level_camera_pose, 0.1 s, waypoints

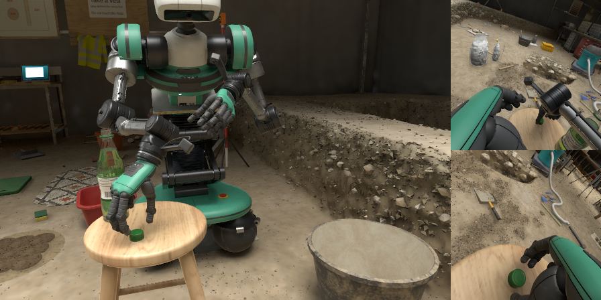R -206 311 628, 1 100 -1, -64 0 -77, 48, tips 15 15 125, 24 78 125, 6 79 125, -10 40 66, -21 39 60. L -79 112 820, -76 58 -30, -35 1 93, 96, tips 15 10 124, 21 -104 125, 4 -104 125, -13 -105 122, -28 -103 103. Camera 795, -1 23 97, 100 3 0
R449578407501600499436500423048t500500500i500500500m500500500r500500500l500500500 L480528455424558470465501593096t500500500i500500500m500500500r500500500l500500500

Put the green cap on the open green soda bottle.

R449578407502600499436500423046t500503500 L480528455424558471465501594096i500501501r500502500
